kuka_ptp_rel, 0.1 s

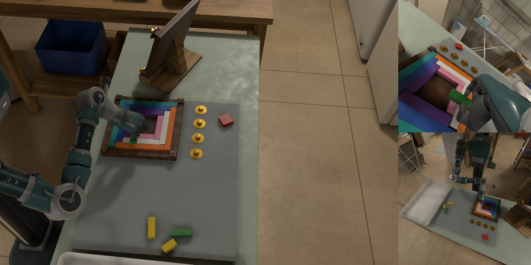R joints 47 3 -80 104 11 -99 83, 425 181 79, 0 7 -100, 100 3 0, 8, tips 18 30 107, 18 62 108, 7 44 63, -10 41 57, -22 41 51. Torso joints 732. Base. Camera 736 -572 1144, -7 59 -81, 99 11 -1

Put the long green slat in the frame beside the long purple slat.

PTP_REL {A1 1.47, A2 -2.18, A3 -1.98, A4 -2.39, A5 1.26, A6 0.85, A7 2.65}
GRIP(0.0)
SET_torso({t1 -1.2})
